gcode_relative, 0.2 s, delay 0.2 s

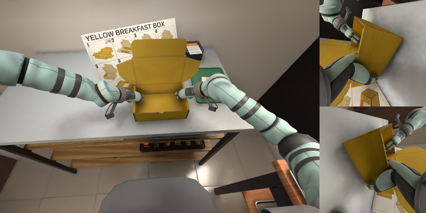R 524 -147 896, 52 -4 -85, 8 100 0, 5, tips 10 33 103, 18 50 104, 3 51 105. L 520 77 897, 52 6 -85, -12 99 0, 4, tips 10 -34 103, 18 -50 104, 4 -51 106. Base. Camera 114 -6 1403, 58 -4 -81, -7 -100 1

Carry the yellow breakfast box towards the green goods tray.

T1 G91 G1 X0.4 Y-0.1 Z-3.5 A0.0 B0.0 C0.0 S0.0
T1 M100 (thumb) 0.1 -2.9 1.2
T1 M100 (index) 0.2 2.5 1.0
T2 G91 G1 X-0.1 Y0.6 Z-3.6 A0.0 B0.0 C0.0 S0.0
